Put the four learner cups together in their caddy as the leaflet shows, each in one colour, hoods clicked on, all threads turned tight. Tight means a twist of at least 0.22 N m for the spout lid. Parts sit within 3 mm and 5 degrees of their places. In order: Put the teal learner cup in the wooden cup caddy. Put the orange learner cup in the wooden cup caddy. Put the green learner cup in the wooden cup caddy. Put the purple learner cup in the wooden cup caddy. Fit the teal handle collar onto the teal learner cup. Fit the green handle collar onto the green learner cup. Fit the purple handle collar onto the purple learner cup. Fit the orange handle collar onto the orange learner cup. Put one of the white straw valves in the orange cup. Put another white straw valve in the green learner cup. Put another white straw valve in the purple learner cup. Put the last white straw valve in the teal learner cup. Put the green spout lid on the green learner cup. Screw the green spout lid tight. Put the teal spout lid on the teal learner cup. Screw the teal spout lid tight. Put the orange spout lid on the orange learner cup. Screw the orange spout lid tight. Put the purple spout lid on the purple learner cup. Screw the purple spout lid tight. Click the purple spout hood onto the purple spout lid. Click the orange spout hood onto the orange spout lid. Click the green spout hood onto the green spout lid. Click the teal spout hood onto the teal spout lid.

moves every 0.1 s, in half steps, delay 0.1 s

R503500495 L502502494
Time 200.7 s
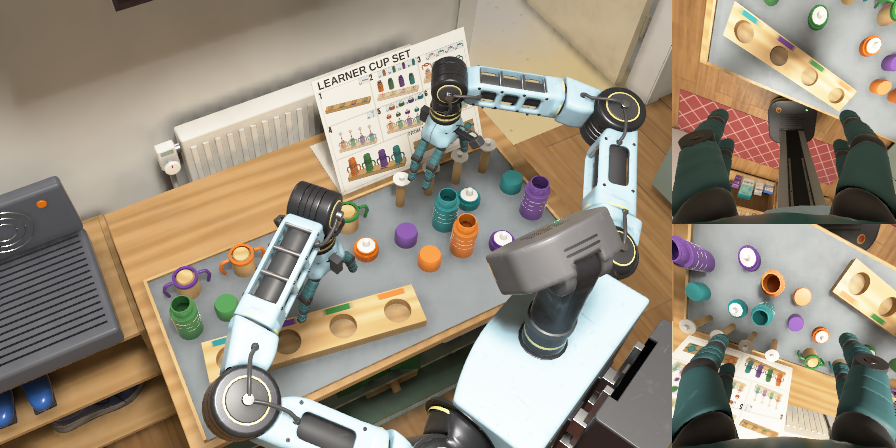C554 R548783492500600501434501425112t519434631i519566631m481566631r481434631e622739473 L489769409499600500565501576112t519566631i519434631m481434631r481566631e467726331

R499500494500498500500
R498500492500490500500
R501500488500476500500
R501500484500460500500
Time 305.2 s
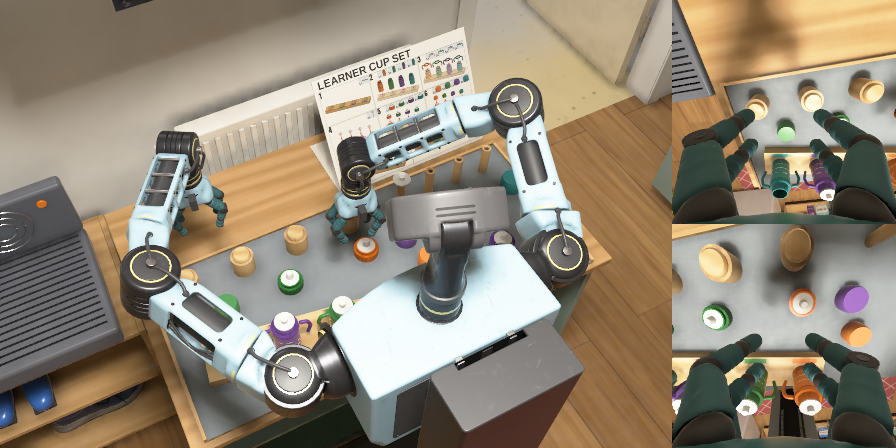C554 R508812475499600500595501530044t519470631i519530631m481530631r481470631e583732476 L422803470500600500596500529060t519538631i519462631m481462631r481538631e424741393

R585508610e567514504
R585508610e559516501
R585508610e555522501
R584508612e543520500
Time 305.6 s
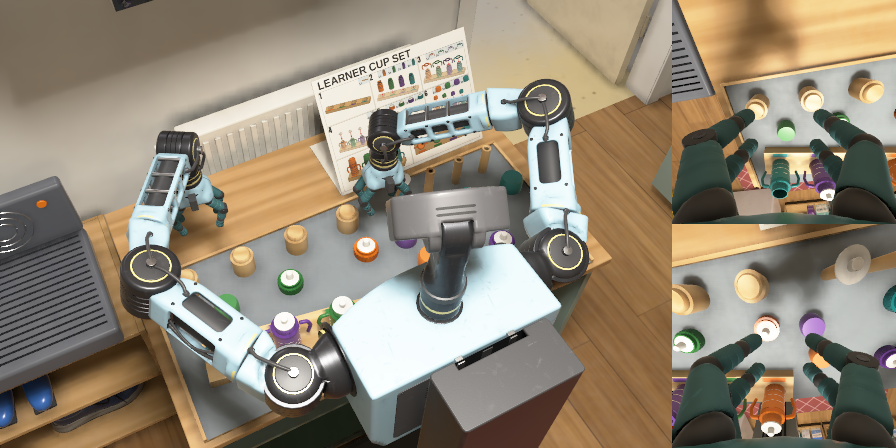C554 R522814494499600500595501530044t519470631i519530631m481530631r481470631e594735476 L422803470500600500596500529060t519538631i519462631m481462631r481538631e424742393

R584508612
R584508612
R584508609
R584508609501502498500
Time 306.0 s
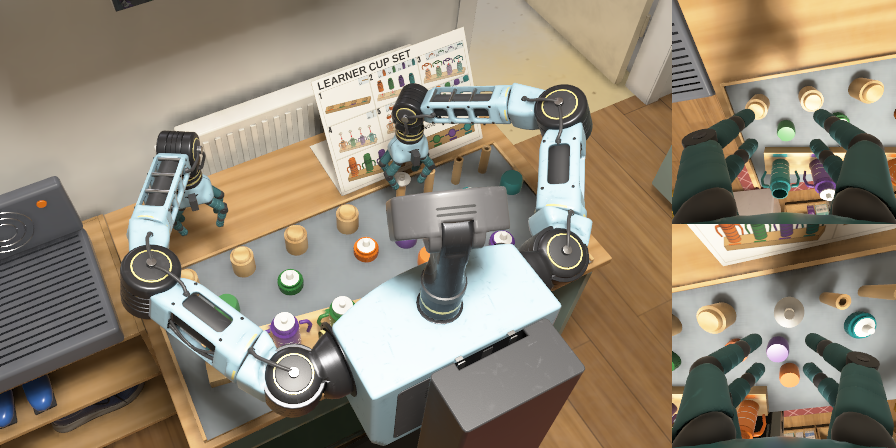C554 R537815514499600500595501530044t519470631i519530631m481530631r481470631e601738476 L422803470500600500596500529060t519538631i519462631m481462631r481538631e424741393

R582508608
R577506602
R567506590
R555504573
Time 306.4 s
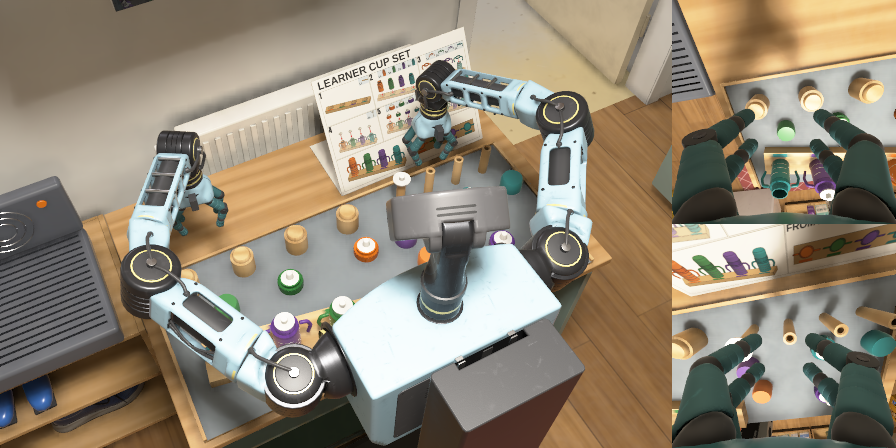C554 R550817532500600499596500530044t519470631i519530631m481530631r481470631e600743477 L423803470500600500596500529060t519538631i519462631m481462631r481538631e424741393

R541502554
R526500534
hold
hold
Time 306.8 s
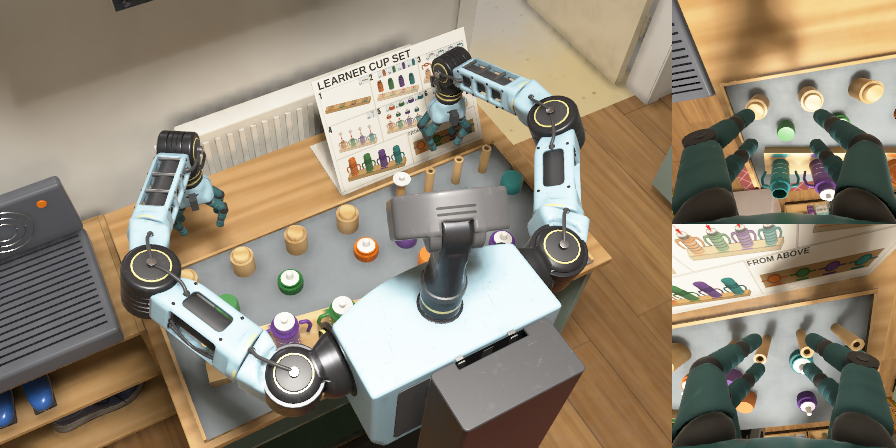C554 R557817541500600499596500529044t519470631i519530631m481530631r481470631e597746478 L423803470500600500596500529060t519538631i519462631m481462631r481538631e424741393

hold
hold
hold
hold
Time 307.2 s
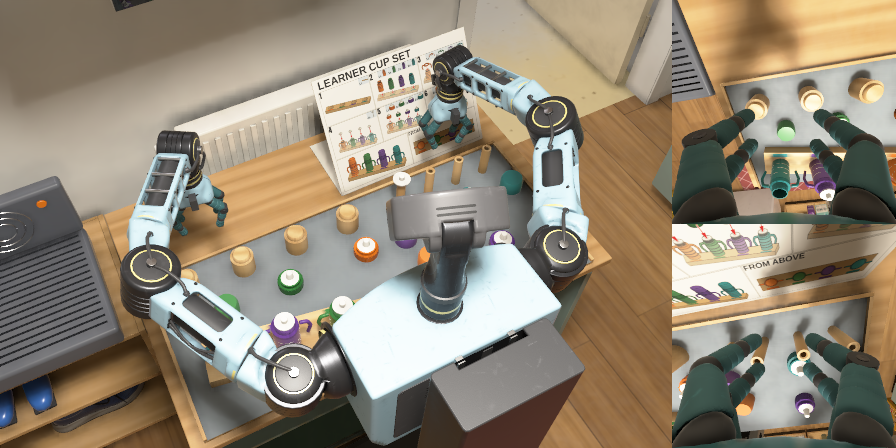C554 R557818542500600500596500529044t519470631i519530631m481530631r481470631e597746478 L423803470500600500596500529060t519538631i519462631m481462631r481538631e424741393

hold
R498498496
hold
hold
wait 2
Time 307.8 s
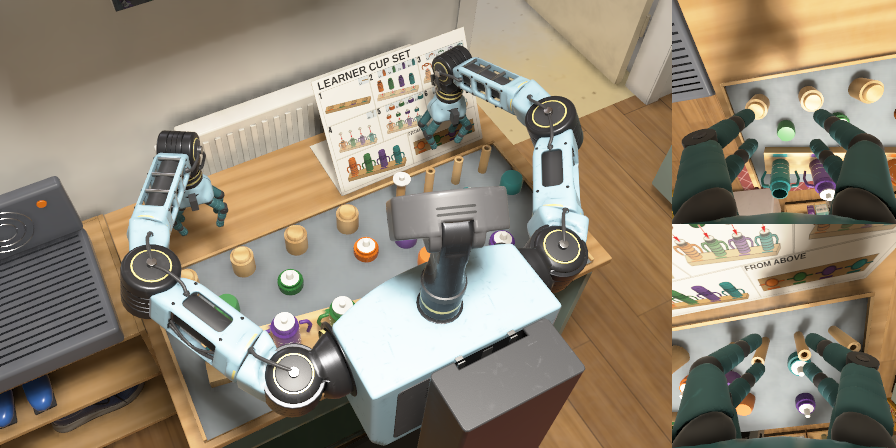C554 R557817542500600500596500530044t519470631i519530631m481530631r481470631e597746478 L423803470500600500596500529060t519538631i519462631m481462631r481538631e424741393

B499504500
B495515500
R499496494 B490530500
B486543500
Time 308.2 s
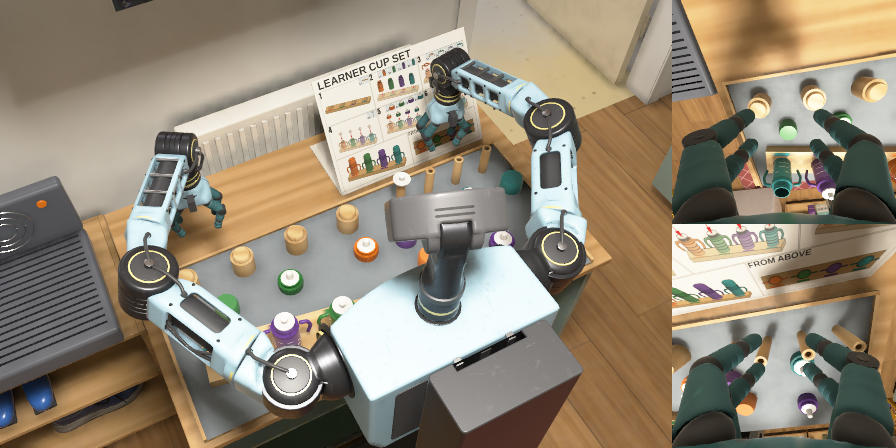C554 R555818540500600500596500529044t519470631i519530631m481530631r481470631e595746476 L421803468499600499596501529060t519538631i519462631m481462631r481538631e422741391

B484550500
L496500495 B484551500
B486545500
B490533500
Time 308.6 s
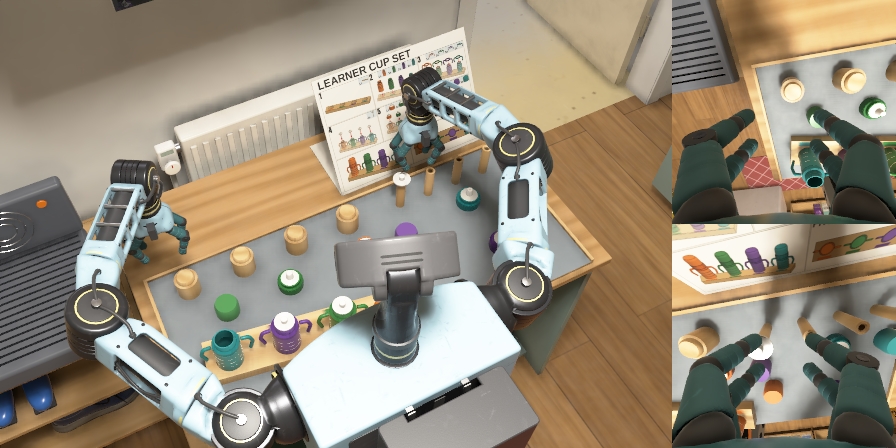C554 R536817521501600501596499529044t519470631i519530631m481530631r481470631e577746458 L402803449500600500596500529060t519538631i519462631m481462631r481538631e404741373

B495518500
hold
hold
hold
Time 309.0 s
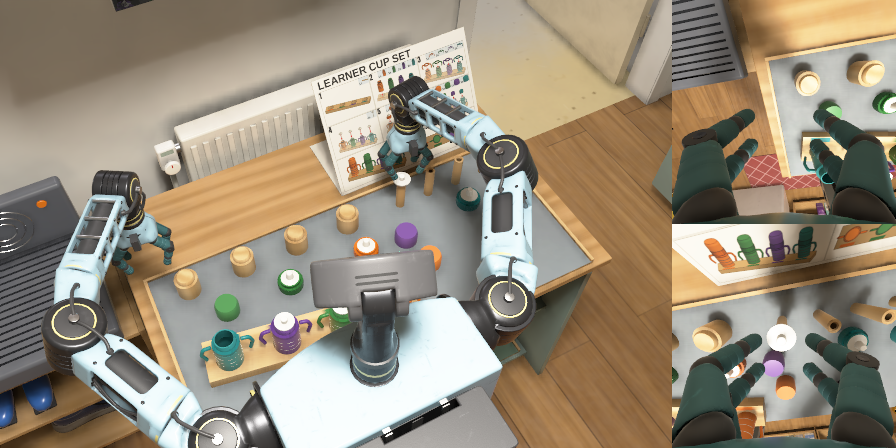C554 R534818519500600500596500529044t519470631i519530631m481530631r481470631e573746454 L399803447500600500596500529060t519538631i519462631m481462631r481538631e401741370

hold
hold
hold
hold
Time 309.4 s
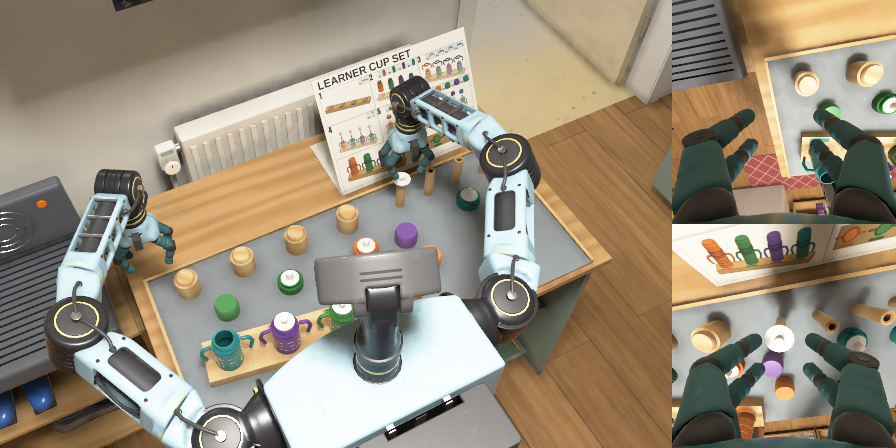C554 R533817518500600500596500530044t519470631i519530631m481530631r481470631e574746454 L399803446500600500596500529060t519538631i519462631m481462631r481538631e400741370

hold
hold
hold
R499500497
R495510497
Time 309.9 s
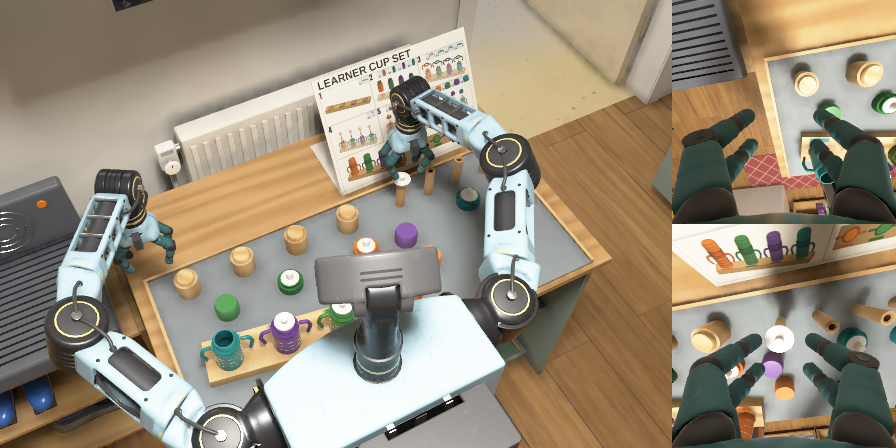C554 R534817518500600500596500529044t519470631i519530631m481530631r481470631e574746454 L399803447500600500596500529060t519538631i519462631m481462631r481538631e400741370

R492522497
R491536496
R493544496
R498542496
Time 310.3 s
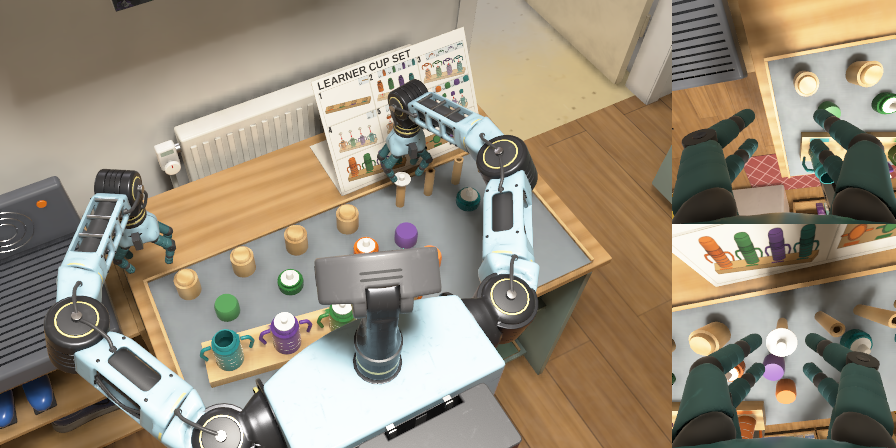C554 R532822518500600500596500529044t519470631i519530631m481530631r481470631e572748455 L399803447500600500596500529060t519538631i519462631m481462631r481538631e400741370

R499534497
R499520497
hold
hold
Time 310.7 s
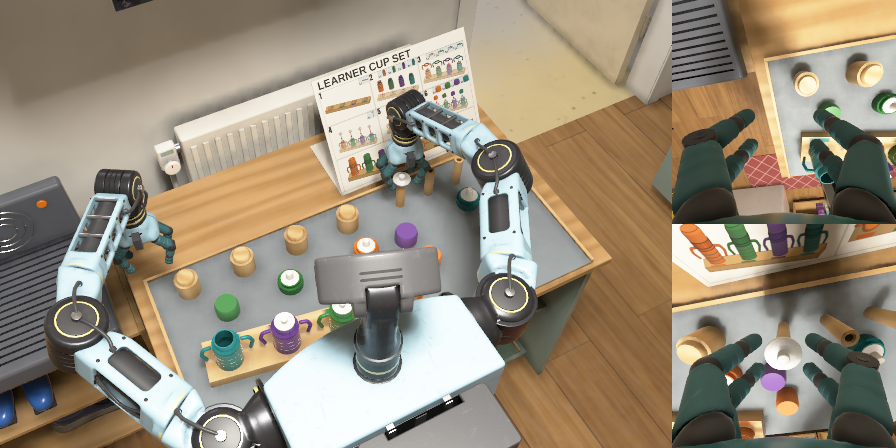C554 R532827518500600500596500529044t519470631i519530631m481530631r481470631e571751455 L399803447500600500596500529060t519538631i519462631m481462631r481538631e400741370

hold
Rt500505500i500494500m500495500r500506500
Rt500511500i500488500m500489500r500512500
Rt500511500i500488500m500489500r500512500
